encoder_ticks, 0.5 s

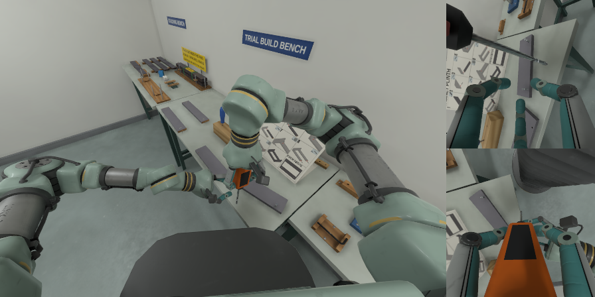R joints 85 21 -66 128 -138 144 152, 346 -75 253, 1 0 -100, 21 98 0, 36, tips 0 -29 145, 27 14 145, -15 11 145. L joints 73 38 -102 127 -149 31 -101, 392 -52 130, 18 -82 -55, -87 13 -48, 40, tips 0 28 147, 24 -14 147, -25 -14 147. Torso joints 444. Base. Camera 101 -13 622, 70 -5 -71, -7 -100 0
3010,2292,1297,3501,475,3690,3776,36,0,-29,145,27,14,145,-15,11,145,2881,2483,892,3490,352,2405,903,40,0,28,147,24,-14,147,-25,-14,147,444,0,0,2048

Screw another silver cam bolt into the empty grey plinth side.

3010,2295,1301,3509,478,3693,3779,21,0,3,128,-11,-12,117,21,-8,114,2878,2480,896,3494,343,2416,906,40,0,28,147,25,-14,147,-25,-14,147,444,71,84,1973
